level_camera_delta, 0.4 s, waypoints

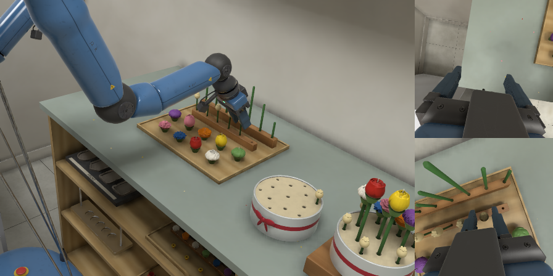R 160 655 1200, 41 87 28, 56 0 -83, 34. L -376 545 1374, 27 91 31, 69 4 -72, 94. Base. Camera 739, 4 52 86, 100 -8 0

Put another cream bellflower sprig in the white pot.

R499499501500500500466 L500499499 B499499500
